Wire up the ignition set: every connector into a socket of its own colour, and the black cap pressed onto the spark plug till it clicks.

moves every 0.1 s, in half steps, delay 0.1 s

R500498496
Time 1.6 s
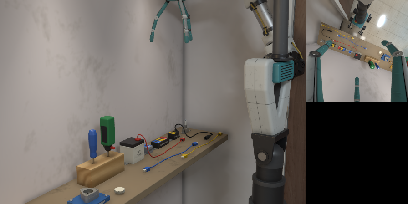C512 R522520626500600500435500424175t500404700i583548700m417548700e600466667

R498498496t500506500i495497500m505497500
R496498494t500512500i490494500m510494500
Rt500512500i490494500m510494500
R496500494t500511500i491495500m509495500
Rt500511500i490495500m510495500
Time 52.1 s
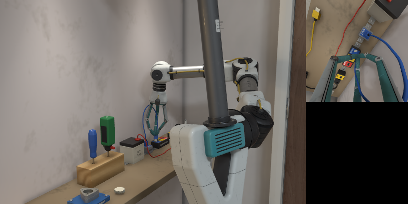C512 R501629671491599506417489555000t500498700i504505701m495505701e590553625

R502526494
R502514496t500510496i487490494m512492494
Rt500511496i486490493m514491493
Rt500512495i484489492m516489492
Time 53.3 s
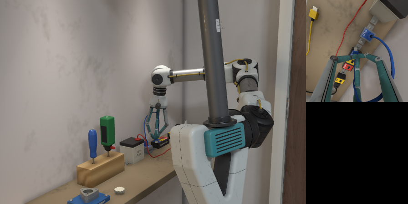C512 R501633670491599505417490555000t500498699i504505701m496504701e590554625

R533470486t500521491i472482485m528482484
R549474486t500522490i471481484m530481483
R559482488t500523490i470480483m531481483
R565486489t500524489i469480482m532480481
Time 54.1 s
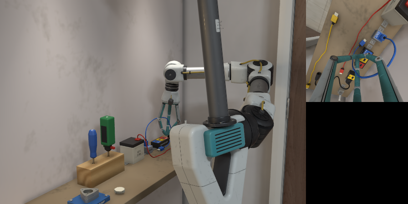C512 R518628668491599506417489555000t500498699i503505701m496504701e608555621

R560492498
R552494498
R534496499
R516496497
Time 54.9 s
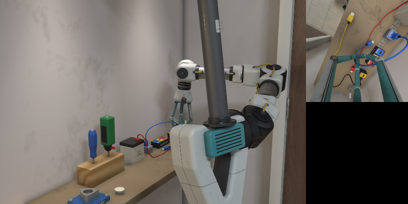C512 R529627668491599505417490555000t500499699i503505700m496504701e615559619

hold
hold
hold
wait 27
R500496498t500525488i467478480m534479479
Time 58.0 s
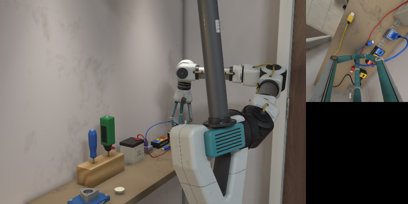C512 R529627668491599505417490555000t500499699i503505700m496504701e615559619

R500492498t500515493i479485488m522485488
R500488498t500497499i498496496m502497496
R500480496t500496501i501498499m499499499
R500468496t500492501i506502500m495502500
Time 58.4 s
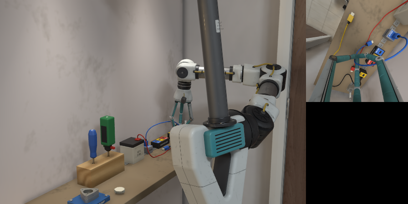C512 R529626668491599505417490555000t500494699i505504699m494503699e615558619

R500454496t500489501i509505500m491505500
R498444494500506502500t500485500i513507500m487507500
R497444490498512504500e496480496
R497458490493526508500
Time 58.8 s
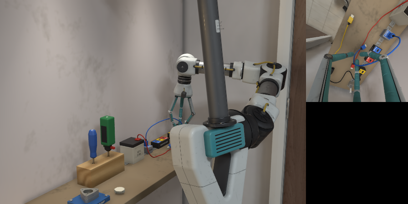C512 R529618668490599505418489557028t500479700i518510700m482510700e615556618

R499472492491536509500
R500488494489542511500
R500492494489544513500
R500494494489546513500
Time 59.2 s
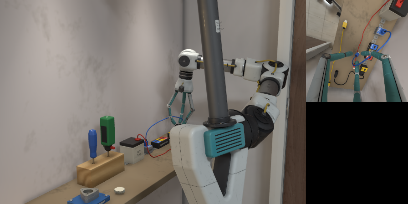C512 R528615667485599502433488573031t500478700i519511700m481511700e617556617

R500494494489546513500
R500494494487546511500
R500496494485546511500e515504493
R501496492485546511500
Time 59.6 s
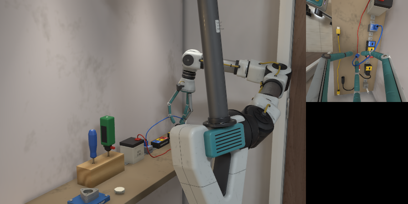C512 R528615666479598500456490589031t500478700i519511700m481511700e620557616

R501494492485544511500
R501494492485544511500
R500496494483544511500
R498496494483544511500
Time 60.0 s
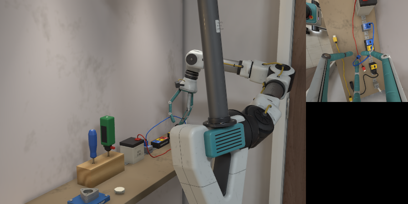C512 R527614665473596498481497598031t500478700i519511700m481511700e622559615

R498496494481544511500m500500499
R501496492481544511500
R501498492479544508500i500501500
R501498492479544508500
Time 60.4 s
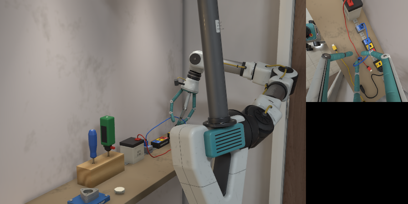C512 R527614664465594495509509599031t500478700i520510700m482511699e625561614

R498498494479544508500m499500500
R500498494477544508500e515510493
R501496492477542508500
R501496492477542508500m499500501
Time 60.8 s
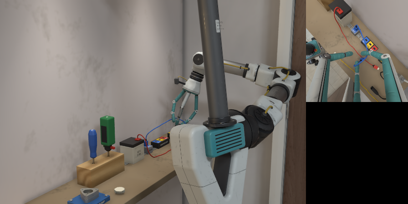C512 R526614664460591492530521593031t500478700i519510700m481511699e627562613

R499498492477542508500i499501500
R500498494475542508500t500501500
R500498494473540508500m500499500
R498496494473540506500
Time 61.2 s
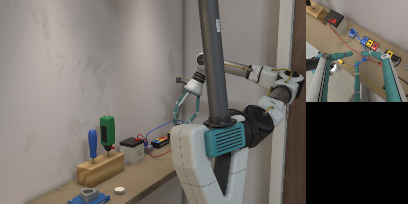C512 R526614663454588490549535580031t500478700i519510700m481512700e630565612

R499498492473540506500
R501498492473540506500
R501498492471540506500m501500500
R500496494471540506500i500502500e511506493
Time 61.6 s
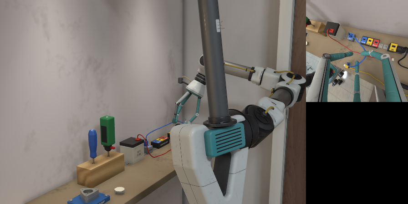C512 R525614662448585488564548560031t500479700i519510700m481511700e632567611

R498496494471538506500
R500496494469538506500
R501496492472536504500
R500498494480526503500
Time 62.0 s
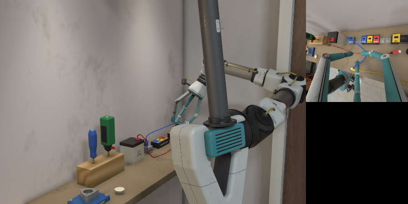C512 R525613661442580485574559533030t500479700i519510700m481512700e633568610

hold
Ri500503500
hold
R500496498500500500500
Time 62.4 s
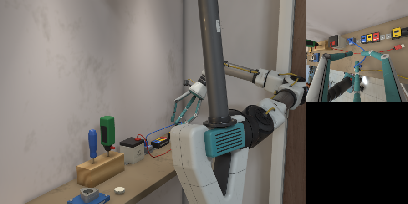C512 R525614661441580485574560529030t500479700i518511699m481512700e634569609

hold
hold
Ri501502500
hold
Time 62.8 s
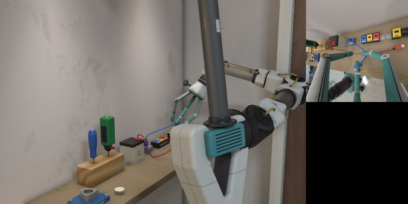C512 R525613661441580485574560529030t500479700i518511699m481512700e634569609

hold
hold
hold
R500506502509492493500t500499500i502502500
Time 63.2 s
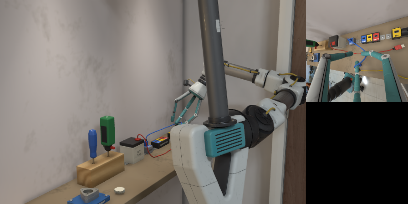C512 R525613661441580485574560529031t500479700i519511699m481512700e634569609

R498512506517482485500t500498500m499500500
R495520510524474480500i502502500
R495520512526470478500i503503500m498500499
R495522512524468476500
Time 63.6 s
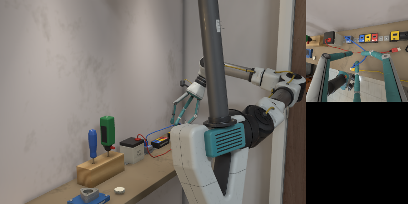C512 R525617663451586487575550544034t500477700i520512699m480512700e630565612

R495522512524468476500t500498500i504503500m497501500
R493522512522468476500e454468521
R495522512522468476500t500497500i504503501m497502501e454466519
R495522512520466475500t500496500i505504501m496502500
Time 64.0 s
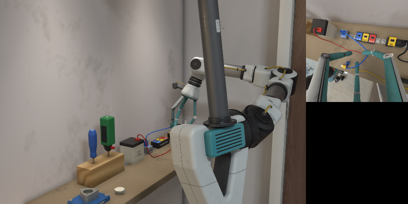C512 R525622666465593491571533563040t500474700i524514699m478513700e623560615

R495522512518466475500m497501500
R495524512516466475500t500494500i506505500m495503500
R493524512514466475500t500497500i503503500m498501500
R493524512514466475500t500493500i507505500m494503500
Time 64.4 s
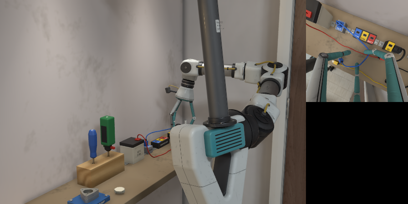C512 R525626668481598494560517578052t500468700i530517700m473516700e614556618

R493524512512464475500t500497500i504503500m497502500
R495524512512466475500t500493500i508506499m493504500
R495520512510468475500t500497500i504503499m497502500
R498500506507478482500t500495500i505504499m495503500
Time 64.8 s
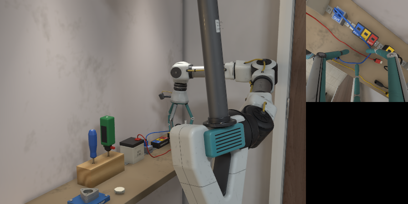C512 R525631671497600499543502590067t500461700i538522699m467519700e606553621

R502474500
R506446494
R509428493i499501501m499500500
R507426492500500500500
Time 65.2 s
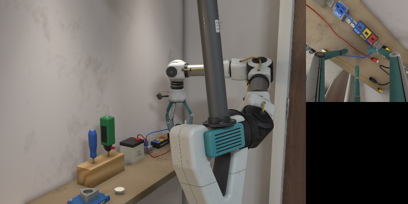C512 R526625671500600500540500592073t500459700i540523699m464521700e604551621

R507436492i497500501
R504456494i497500500
hold
Ri497501500
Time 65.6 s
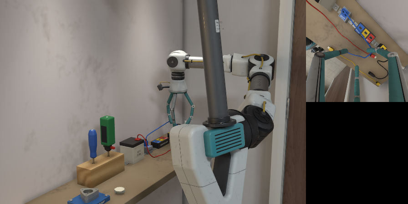C512 R527617671500600499540501592071t500459700i538520700m464520700e604549620

Ri497502500
hold
Ri498503500
hold
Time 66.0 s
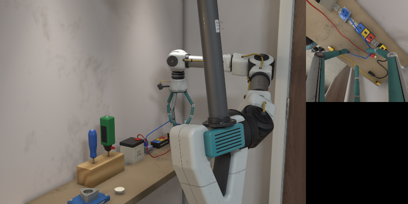C512 R527617671500600499540501592069t500459700i536521700m464520700e604549620

hold
Ri499502500
hold
hold
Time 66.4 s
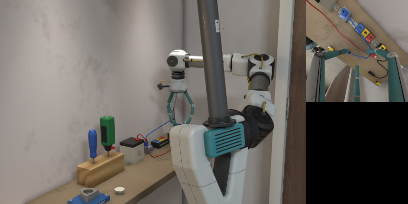C512 R527617671500600499540501592069t500459700i535521700m464520700e604549620

hold
hold
Ri501499500
Ri501498500
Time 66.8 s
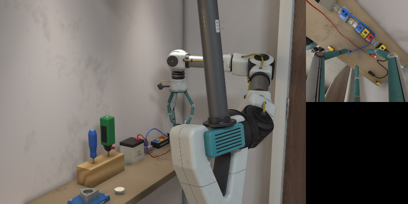C512 R527617671500600499540501592069t500459700i535522700m464520700e604549620

hold
R500498494496496500500t500504500i497497500m504498500
R505502488486488499500t500510500i492495500m508495500
R509508483476478498500t500512500i490494500m511494500
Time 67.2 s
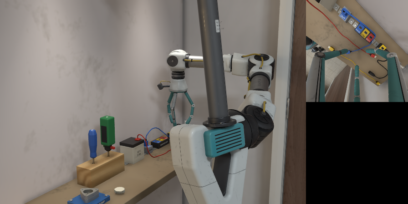C512 R527617670500600495537504593056t500466700i530517700m470517700e604549620

R511514481468472498500t500512500i489494500m511494500
R512516479466470497500t500502500i498499500m502499500
R512516479464470499500t500509498i489493497m511494497
R510518479464470501500t500504500i497498500m503498500
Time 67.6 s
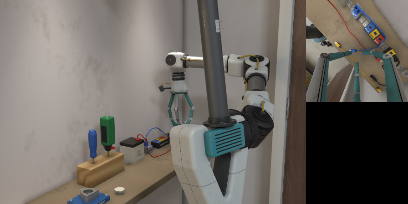C512 R529620666503598479523520595039t500474699i522513699m478513699e599551623

R509522483464470503500t500504500i497498500m503498500
R509526485464470505500t500506498i492496498m508496498
R507528488464472505500t500500501i500500501m500500501
R507530490461472507500t500503499i496498499m504497499e434532523
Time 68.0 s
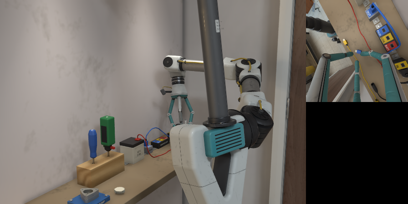C512 R531624663506591460506540591022t500481698i515508698m485509698e592555626

R505532492461474509500t500497502i504502502m496502502
R505536492463474509500
R505538492469478510500t500498501m497502501
R503536490477484508500e447536512
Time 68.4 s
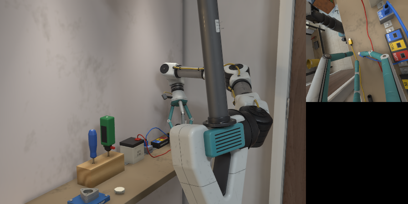C512 R532629661509581442490559581029t500478700i518510700m482510700e581561629

R503522492486490505500
R502508494494496502500
hold
R500498496
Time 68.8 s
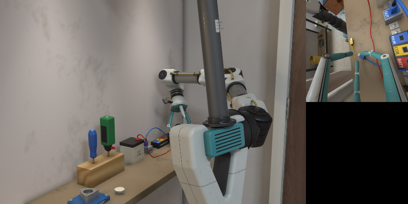C512 R532632660510577437486563576029t500479700i518510700m481510700e577563629

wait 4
R500498494
hold
hold
hold
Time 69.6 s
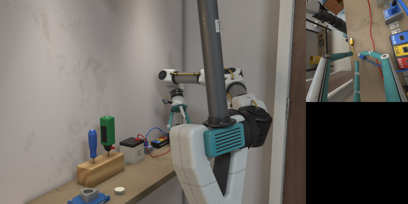C512 R532632660510578438486563576029t500479700i518510700m481510700e578563629

R501520492498502498500
R503542490498504496500
R503554490
R503548492t500503500i498499500m503499500
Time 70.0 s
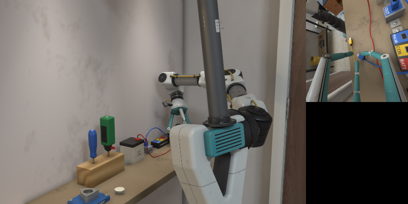C512 R533638659510577437488564576029t500479700i518510700m481510700e578566630

R501532492500502498500t500505498i494497498m505497498
Rt500502500i498499500m502499500
R500506494i499500500
R500502496t500504499i494497498m506497498
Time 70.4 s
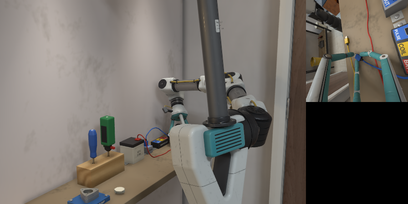C512 R533642659510576436490564576023t500482699i515509699m484509699e578568630

Rt500511496i486492495m514492495
Rt500515495i482489493m519489493
hold
Rt500505499i482494494
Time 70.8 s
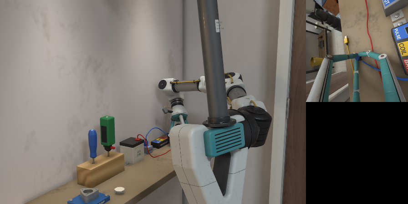C512 R533642659510576436490564576010t500493696i513504698m487504698e578568630

Rm518495494
R500498496i482495493
Rm518495493
R500492496
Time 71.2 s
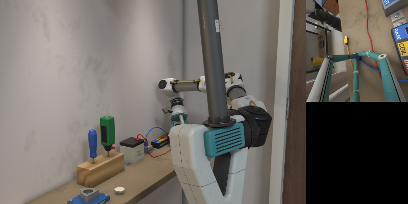C512 R533643659510577436490564576010t500493696i513504698m487504698e578568630

R500480496
R500466496i482496493e488488499
R500454496m519496493
R500456496i481496493
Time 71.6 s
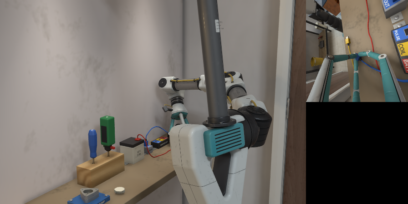C512 R533638659510577437489564576010t500493696i513504698m487504698e578566630

R500468496
hold
hold
Rt500503499
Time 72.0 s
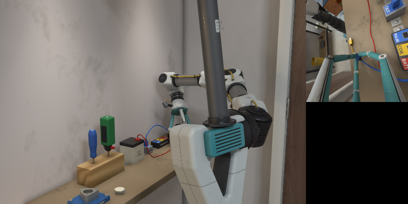C512 R533635659510577436490564576010t500493696i512504698m487504698e578564629

Rm520496493
R498494496502498502500i481496493
R494480496507496509500m520497493
R490464497515494519500
R488452497522492528500i480497493
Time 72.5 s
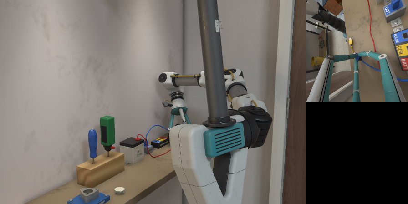C512 R532634659509578438487563577010t500493696i513504698m487504698e581562629

R488448497526490532500
R488448497530488532500
R486450497530486532500m520497493e572478479
R486450497532486532500t500502499
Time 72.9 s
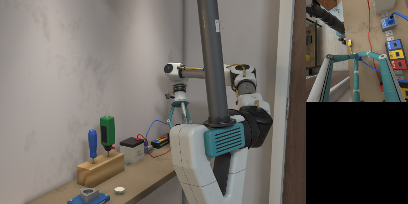C512 R530627660498587450473547584010t500493696i512505698m487505698e594558626

R484452497532486532500
R482454499532486532500
R480456499534486531500
R476462500534486529500
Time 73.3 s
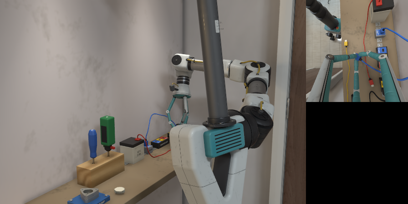C512 R526620661485593466459525588010t500493696i512505698m487505698e606557622

R472464502534484529500t500501500
R468470502534484527500
R466476503536484527500
R464482503536486527500m521497493e541516485
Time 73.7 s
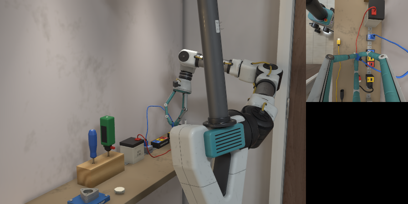C512 R521615663472595483449500586010t500493696i512505698m487505698e614559619

R462488505536486527500
R460494505538486525500i480497493m521498493
R460502505538486523500
R462508503540486523500t500501500
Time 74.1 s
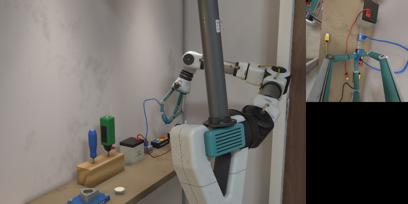C512 R513613666459591500444475579010t500493696i512505698m487505698e621562617

R464514503541486521500
R468522504541486521500
R472530502541488521500
R478538500541488519500i480498493
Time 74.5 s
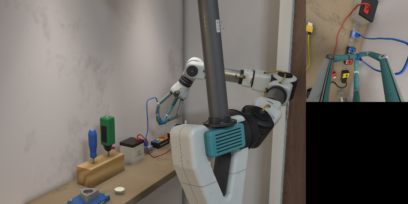C512 R507615668448584517442451566010t500493696i512505698m487505698e627568615

R486544497541488519500
R490550495537490517500
R492554495531492514500
R494554496521494510500
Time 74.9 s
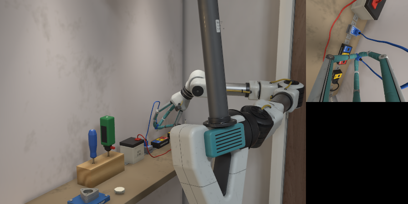C512 R504623670439573531445433549010t500493696i512505698m487505698e633576611

R494550498t500500501
R496534498m521498492
hold
Rt500500499
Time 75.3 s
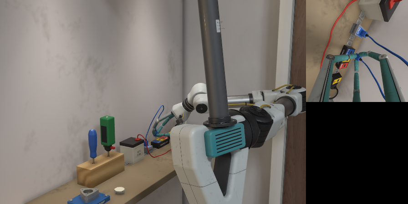C512 R503630670436569534446428543010t500493697i512505698m487505698e634579610

R500498496m522498492
hold
Rm521498492
R500496498500500498500
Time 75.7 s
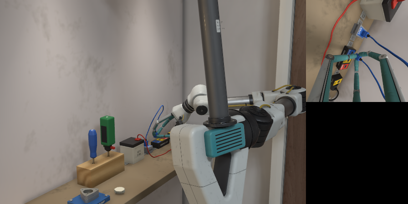C512 R503631670436569534446428543010t500493696i513506698m487505698e634579610

hold
R500502498502500498500
R504510498504502498500i479497493
R504514496t500499501
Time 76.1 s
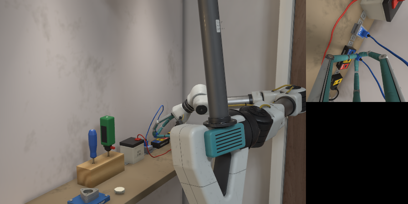C512 R503631670436569534445428543010t500493696i512506698m487505698e634579610

R504512498
R500508498
R498506498
R498504498
